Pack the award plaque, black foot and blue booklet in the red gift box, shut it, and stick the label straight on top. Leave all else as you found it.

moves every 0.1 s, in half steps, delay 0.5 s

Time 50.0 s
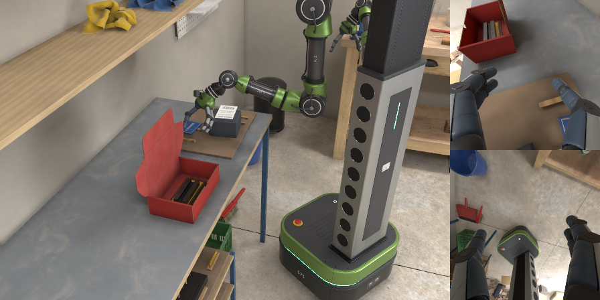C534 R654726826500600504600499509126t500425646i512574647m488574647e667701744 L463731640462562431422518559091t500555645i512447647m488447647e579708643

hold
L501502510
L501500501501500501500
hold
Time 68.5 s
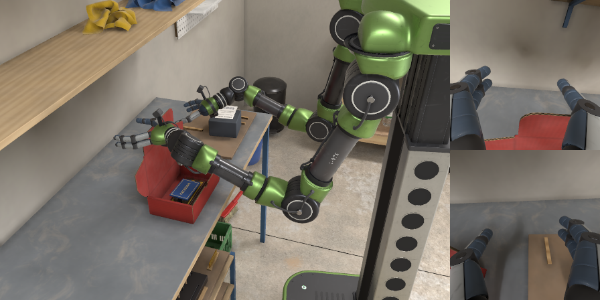C534 R455714632412543522524500597110t500436646i512563647m488563647e583707597 L423679547406509533533500594110t500564645i512437646m488437647e549702490

L558520477507500519500
L556532480507500521500
L551544481505500523500
L546562484502500520500
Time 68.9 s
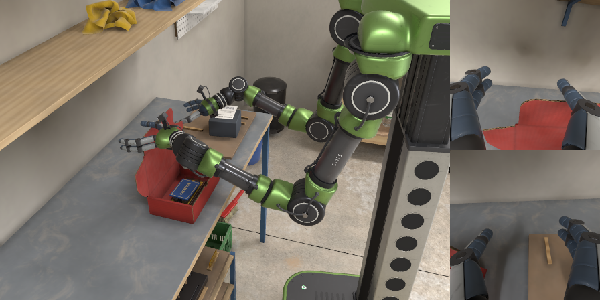C534 R455714632412543522524500597110t500436646i512563647m488563647e583707597 L428682545406507533533500594110t500564645i512437646m488437647e553704489

R497500500 L537580486498500516500
L526594489
L516584493
L514570495497498506500
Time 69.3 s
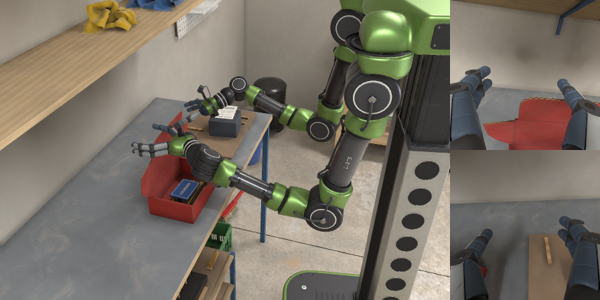C534 R455714632412543522524500597110t500436646i512563647m488563647e583707597 L438683542406496533534498594110t500564645i512437646m488437647e564706485

L513558496
L509544497
L504530496t500500501
L503498486
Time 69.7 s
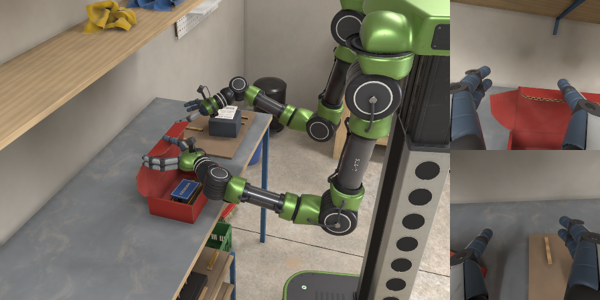C534 R455714632412543522524500597110t500436646i512563647m488563647e583707597 L444694540407489534534498594110t500564645i512437646m488437647e573708483

L505464470
L494436448496500499500
L477426427494500497500
L455442410493502490500t500498500
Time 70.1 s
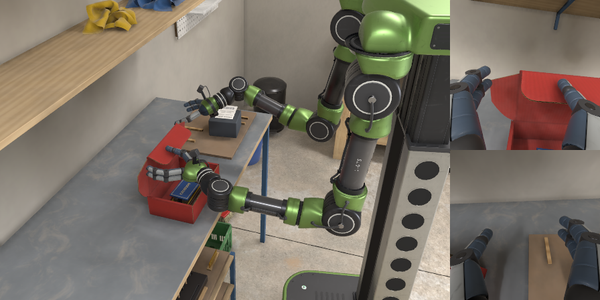C534 R455714632412543522524500597110t500436646i512563647m488563647e583707597 L445703539407487533534499594110t500564645i512437646m488437647e575708482

L438468401490506481500
L427498401486510471500
L424522407485512464500
L424538415484512460500
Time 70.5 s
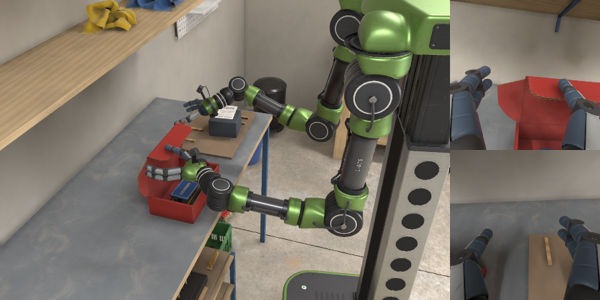C534 R455714632412543522524500597110t500436646i512563647m488563647e583707597 L445697534407488534534499594111t500565646i512437646m488437647e576708482

L425548428482512459500
L424562453481508460500
L424576479481504460500
L434578497482500464500
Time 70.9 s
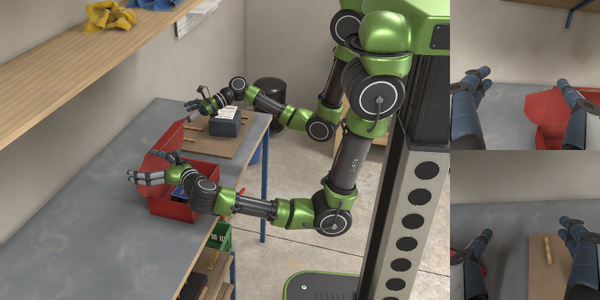C534 R455714632412543522524500597110t500436646i512563647m488563647e583707597 L433693517408503539539501592110t500563646i512437646m488437647e563706481

L446568508486498471500
L469544508490498481500
L486520505
hold
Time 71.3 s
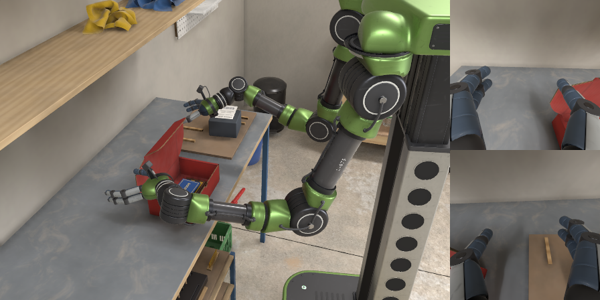C534 R455714632412543522524500597110t500436646i512563647m488563647e583707597 L422702508413525543544500590110t500563646i512437646m488437647e550703478

hold
hold
hold
R502500484 L507500516
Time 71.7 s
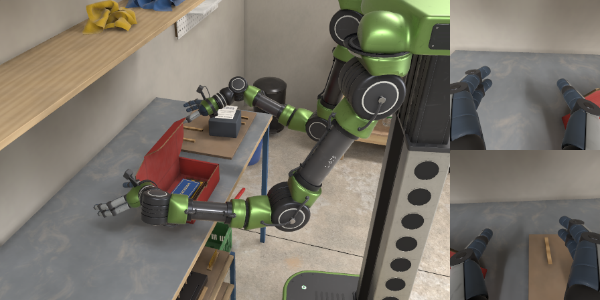C534 R455714632412543522524500597110t500436646i512563647m488563647e583707597 L413713509418541540544500590110t500563646i512437646m488437647e538698477

R502498470 L512498530500498500500
R512498463 L524498527
R522498471 L531498515
R530500476500502500500 L535498502500498500500
R532500478t500498499 L537500498500496500500t500503499
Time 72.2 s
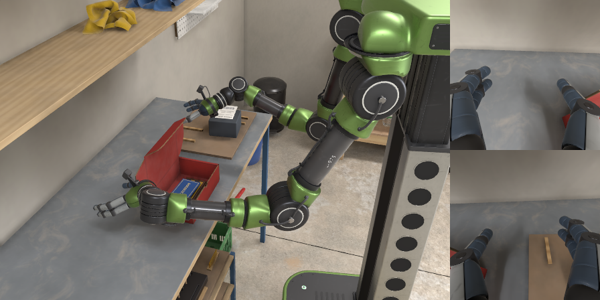C534 R455714632412543522524500597110t500436646i512563647m488563647e583707597 L413714509418542539543500590110t500563646i512437646m488437647e537697477

R530500476500504500500 L538500499t500506498
R532500472500506500500t500494498 L542500504500494500500t500508498
R530500468t500492498 L545500506500494500500t500510497
R532500464500506500500t500490497 L548500512500494500500t500511497
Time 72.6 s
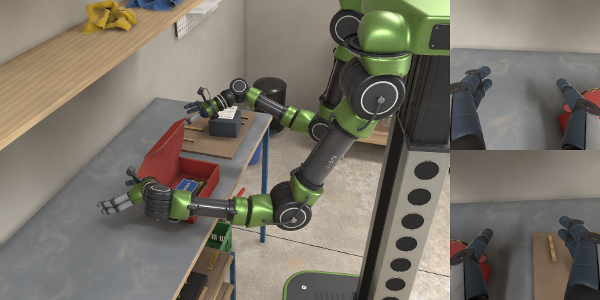C534 R456714628412543522524500597108t500438646i512563647m488563647e586707595 L415714512418542538542500591107t500561646i512437646m488437647e540699479

R528502462501506501500t500490497 L545500515500494500500t500511497
R523502461 L544500519
R516500459 L539500523500500500500t500506498
R509500458500498500500 L535500527500504500500
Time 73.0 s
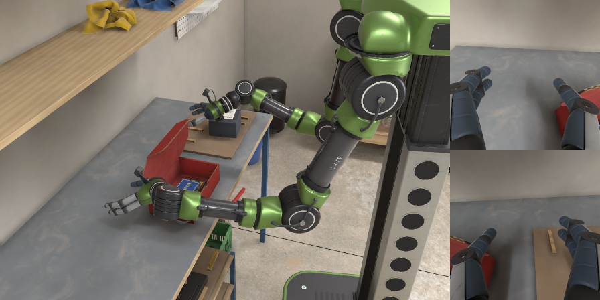C534 R461714625413543523526500597104t500442647i512563647m488563647e591708593 L421714511417542537541500591104t500558647i512437646m488437647e546701479

R504498458500494500500 L529498530500506500500t500502499
R499498459500492500500t500499500 L526498533500506500500t500501500
R495498460500490500500 L521498536501508501500t500500501
R491498464500490500500t500500501 L515496536501510501500t500499500
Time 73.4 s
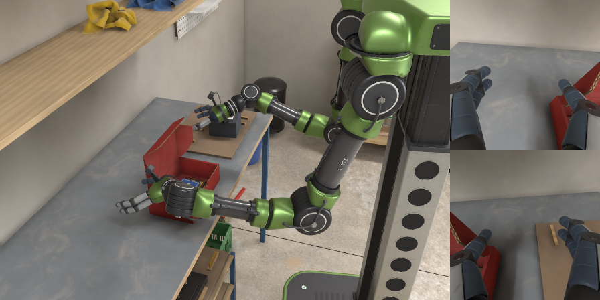C534 R466714618413542526529500596113t500433644i512563647m488563647e599708589 L429714514416542534538500593113t500567645i512437646m488437647e555705480

R491498473500492500500 L511496528t500499500
Rt500499500 L505498517500506500500
R498498513 L492498491
R505498545 L475498463
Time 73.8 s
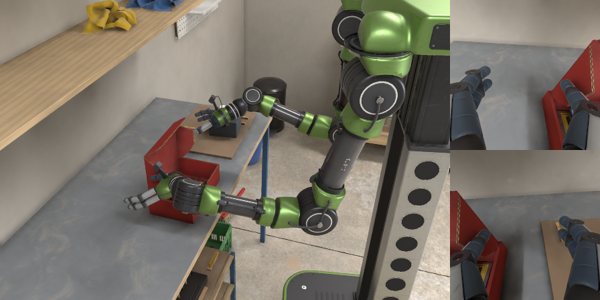C534 R466714612413542524526500596113t500433644i512563647m488563647e600708589 L433714518417543536540500592114t500568644i512437646m488437647e558705481

R507498574t500496499 L461498440
R507498582 L454498433t500503500
R506498561 L464498448
R505498534t500501500 Lt500499500
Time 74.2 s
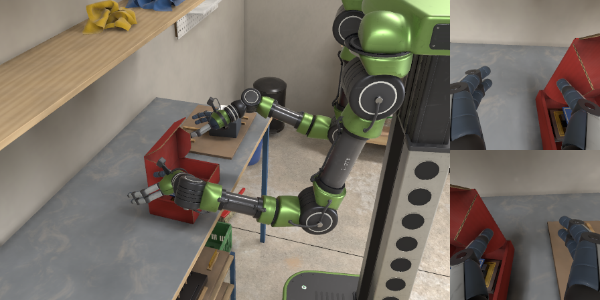C534 R465714607412542520522500598109t500437646i512563647m488563647e599708589 L435714523419542540544500590109t500563646i512437646m488437647e558705482

Rt500502500 Lt500498500
hold
hold
L501498499
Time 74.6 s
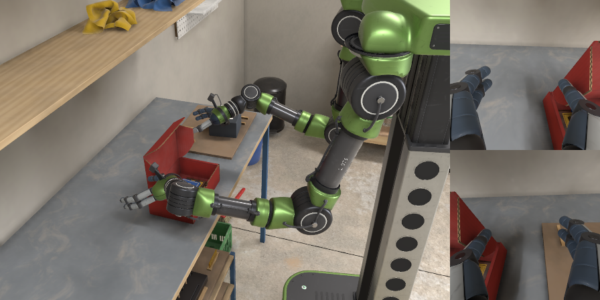C534 R465714617412542519521500598112t500434645i512563647m488563647e596708590 L429714515419542541545500589112t500566645i512437646m488437647e552704480

hold
hold
R501500501
hold
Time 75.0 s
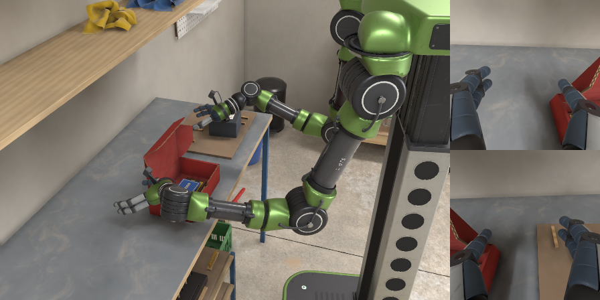C534 R466714621412542520522500598111t500435645i512563647m488563647e595708590 L427714512419542541545500589111t500565645i512437646m488437647e550703479

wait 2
R481498507500504500500 L480498508500496500500
R462496515500508500500 L459496515500492500500
R449490519500512500500 L446490519500488500500
R450486515500514500500 L450486523500486500500
R465484495500514500500 L474484528500486500500
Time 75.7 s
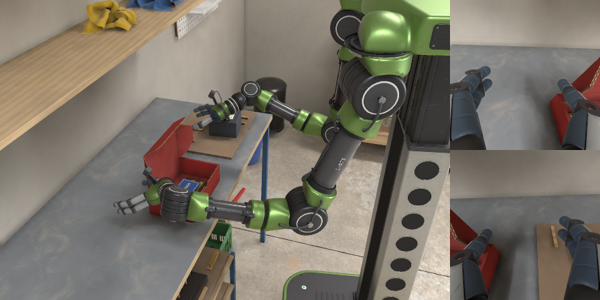C534 R466714621412542520522500598110t500436645i512563647m488563647e595708591 L427714512419542541545500589111t500564645i512437646m488437647e550703479

R479486476500514500500 L499486534500488500500
R491488464500512503500 L516488534500488500500
R494492465500510503500 L521492530501490501500
R496496470500508500500 L517496526501492501500
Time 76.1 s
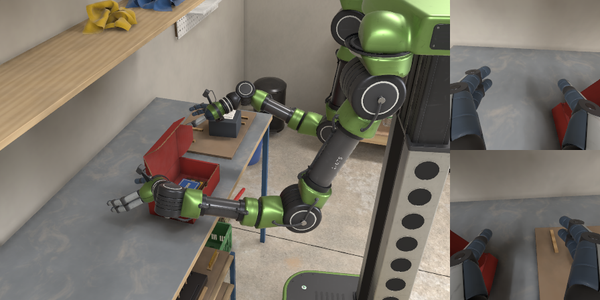C534 R458713624413543525527500596110t500436645i512563647m488563647e589708593 L419713514417542536540500592111t500564645i512437646m488437647e544701480

R495498474500506500500 L514498523499494501500
R498498477500504500500 L511500520500494500500
R498498480500504500500 L512498519
R499498479500504500500 L511498517500496500500t500500501
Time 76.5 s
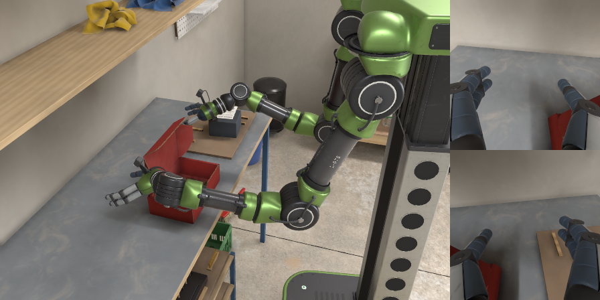C534 R455711620415542531534500594110t500436645i512563647m488563647e589708592 L420711520415543530533500594111t500564645i512437646m488437647e547702482

R499498482500504500500 L511496514500496500500
R500498483500504500500 L510498513500496500500
R499500484500504500500 L510498513
R499500487 L507500513499496501500
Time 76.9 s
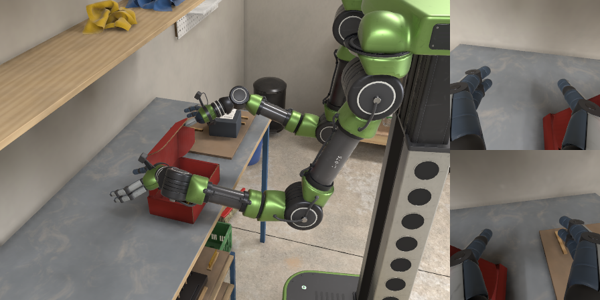C534 R454711616416542534537500593110t500436645i512563647m488563647e589708592 L421711523414542527530500595110t500564645i512437646m488437647e549703484

L507500510t500501499
R502504493t500498500 L504504507
R503508494 L504508504
R510510493501500501500t500495499 L511510500500500503500t500505498
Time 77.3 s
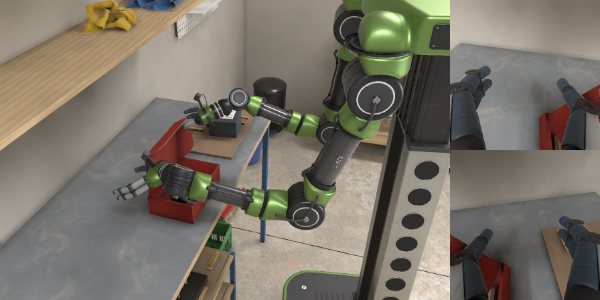C534 R454711613417543535539500592110t500436646i512563647m488563647e589708592 L422711525413542526528500596110t500564646i512437646m488437647e550703484

R519510490503502503500 L521510496t500506497
R527508488504502504500t500494498 L528510495500500506500t500507497
R529508486506500506500t500494498 L533508493500500506500t500508497
R530510485506500506500t500493498 L535510494500498506500
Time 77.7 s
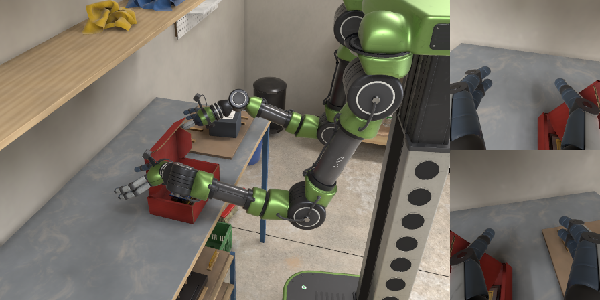C534 R454711613417542536540501592107t500439647i512563647m488563647e590708592 L423711526413542525527500596106t500560647i512437646m488437647e551703484

R529512486 L533510493500498506500t500509498
R523510489503500503500t500492498 L526510498t500509498
Rt500492497 L516506502500500503500t500510498
Rt500492497
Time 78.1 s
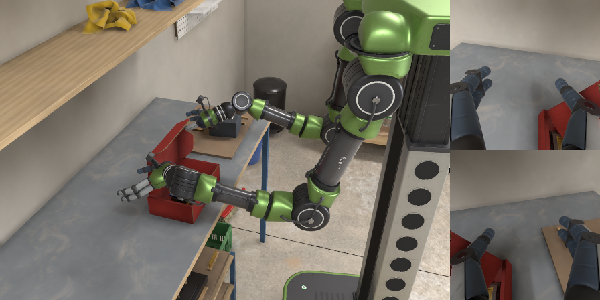C534 R457712612416541536540501592107t500439647i512563647m488563647e593708591 L425712525412540525528499596106t500560646i512437646m488437647e554704484

Rt500491497
Rt500491497 Lt500509497
Rt500490497
R507504493503500500500 L513506504497502503500
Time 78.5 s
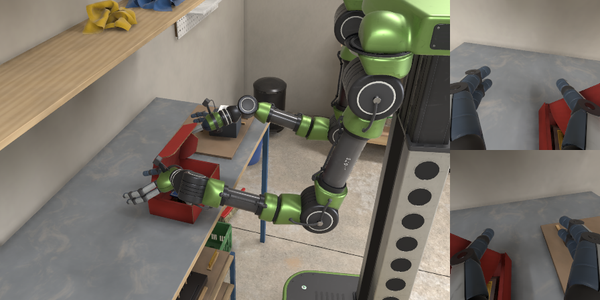C534 R461714610415538537540501592108t500438646i512563647m488563647e598708590 L429714523411538525527499596108t500562646i512437646m488437647e559705483

R519510488504498504500 L523512500500504506500t500509497
R527516485506494509500 L531518498501506510500
R529522484507488513500t500490496 L533522499503512514500t500510497
R520526486507480513500 L524526502503520514500
R509530489507470510500t500489496 L514530509503532511500
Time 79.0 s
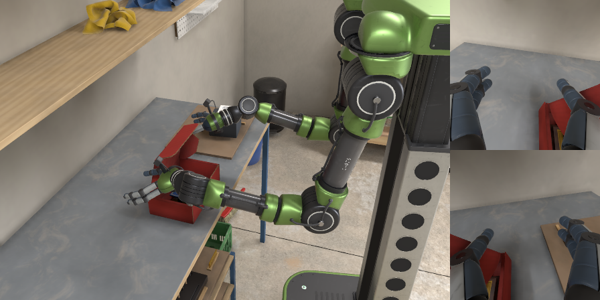C534 R461714610415537537540501592108t500438646i512563647m488563647e599708590 L430714523411537525527499596109t500563646i512437646m488437647e560706483

R496532490504460504500 L503532514500540506500t500511497
R486534491501454499500 L495534518497546500500
R478534491499454487500t500488497 L491534522490546490500t500512496
R472530491500458475500t500487497 L487532527483542480500t500512496
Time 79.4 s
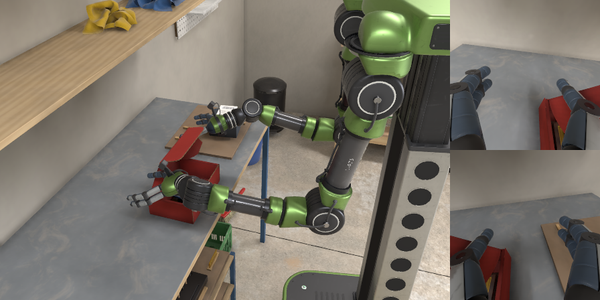C534 R465716609411532534536501593108t500438646i512563647m488563647e605707588 L434716522410532530532499595109t500563646i512437646m488437647e564706482

R468528492502464462500 L483530528474536470500t500512496
R469524494502472451500t500491497 L481524527465528464500
R479518498504482455500t500497499 L487516518468518467500t500503499
R489510500503490469500t500501500 L493508510478510480500t500499500
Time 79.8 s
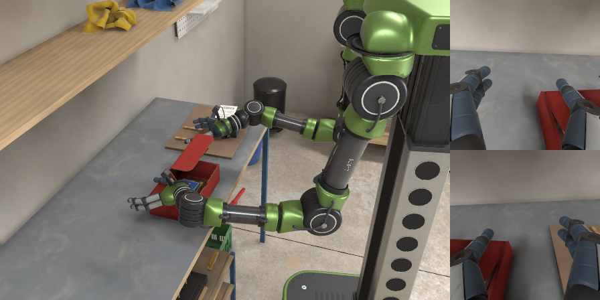C534 R465720608405529513514501599108t500438645i512563647m488563647e599708589 L434720523419529550552499585109t500562646i512437646m488437647e554704480

Rt500504501 Lt500497501
Rt500506502 Lt500495502
Rt500507502 L501498499499500499500t500494502
Rt500507502 Lt500494502
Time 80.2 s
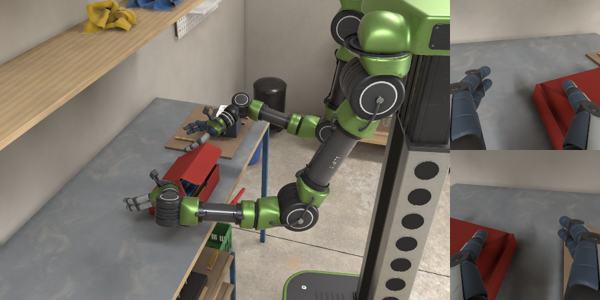C534 R460725606411545495495501600120t500426643i512563647m488563647e588708593 L431725527435546560568499574119t500573643i512437646m488437647e543700481

Rt500506502 Lt500495502
Rt500505501
R497500494500506500500t500504501
R489506486501516499500 Lt500499500
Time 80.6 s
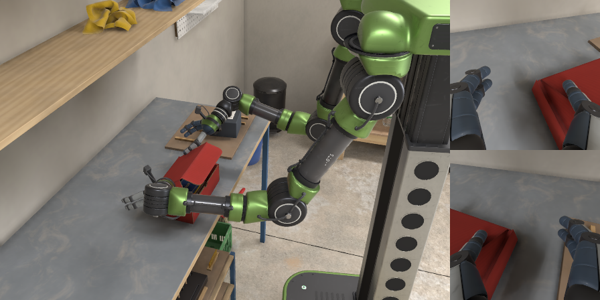C534 R458727606418557492491500600117t500429644i512563647m488563647e582707596 L430727529442557558571500571117t500571644i512437646m488437647e537697482

R479512476500526494500
R474516470499530487500
R472520468499532479500
R472522471498532472500t500499500
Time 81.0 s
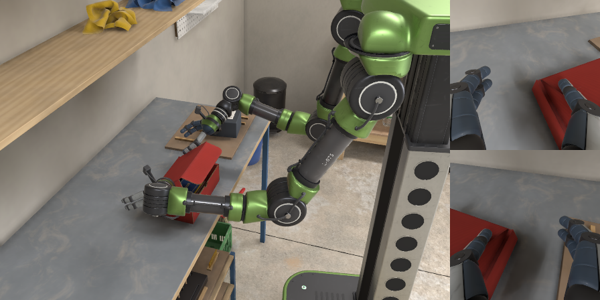C534 R458727606418557492491500600111t500435645i512563647m488563647e582707596 L430727528442557558571500571111t500565645i512437646m488437647e537697482

R474526473496530470500t500498500
R474532473495530469500
R476534476495530472500 L507492499503498506500
R479534478493526476500 L517476497510492513500
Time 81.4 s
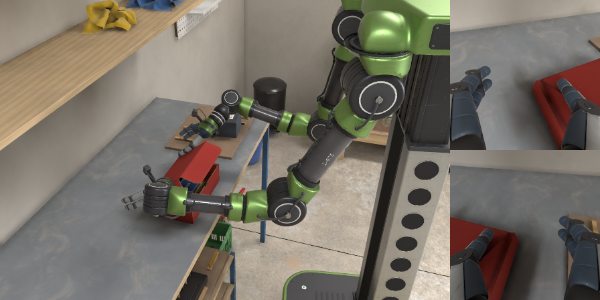C534 R455729603420560502502501600108t500438646i512563647m488563647e582707594 L430727529442557558571500571110t500564646i512437646m488437647e537697482

R486528483495520483500 L528458498518486522500
R493518490496512490500 L538440499524480527500
R499508496499506496500 L556432507524476527500
L582426518518470524500
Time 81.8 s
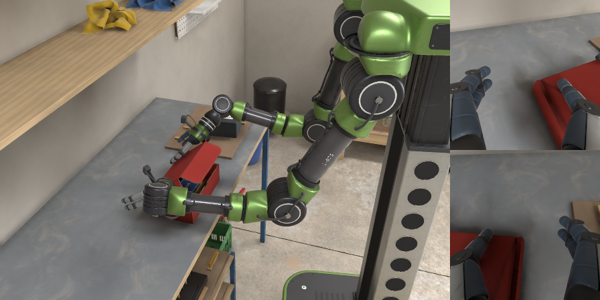C534 R451734599433573514520500598110t500436646i512563647m488563647e576706594 L430727528442557558571500571110t500564646i512437646m488437647e537697482

L606426532512468516500
R503500500 L622430537507466510500
L632444539504468504500
L639470538501470501500
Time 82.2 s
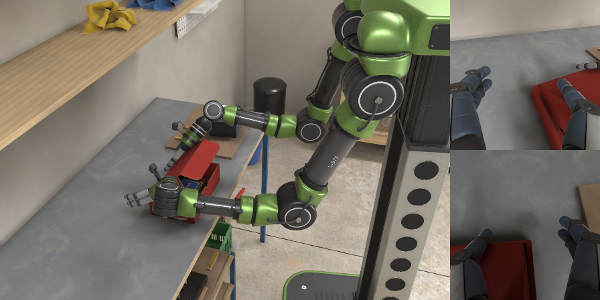C534 R448739596444581519533500594110t500436646i512563647m488563647e571704593 L433721528433547558566500576110t500564646i512437646m488437647e546701481

L635492531500476500500
L623506523500480500500
Rt500500499 L593508516500486500500
L555506508
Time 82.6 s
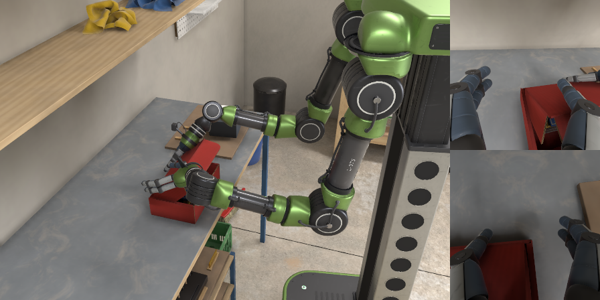C534 R448740596445581519534500594110t500436646i512563647m488563647e570704593 L451708533418535546549500587110t500564646i512437646m488437647e575708482

L525502503
hold
hold
hold
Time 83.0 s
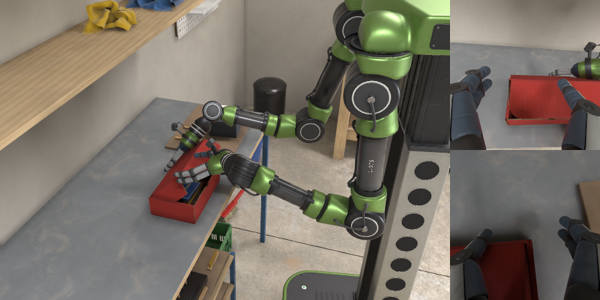C534 R448740596445581519534500594110t500436646i512563647m488563647e570704593 L470707537413536534537501593110t500564646i512437646m488437647e592707477

R503498497501498501500 L506520500500498497500
R503498497501496501500t500500501 L508542503499496496500
L504554504499496493500
L497554506497498491500
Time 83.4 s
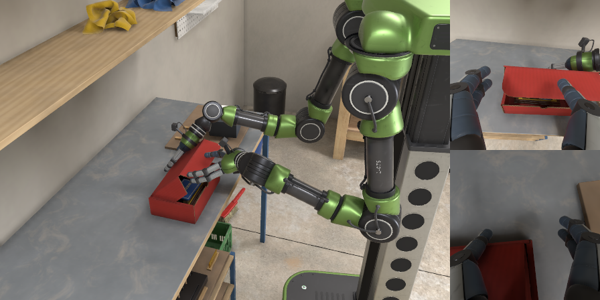C534 R448740596445581519534500594110t500436645i512563647m488563647e570704593 L477708539412536531534500594110t500564646i512437646m488437647e598706474

R501500499501498504500 L489550505497500491500
R501500499503498509500 L483546505496500493500
R501500499504500510500 L480542505
R503498500504500513500 L479536507
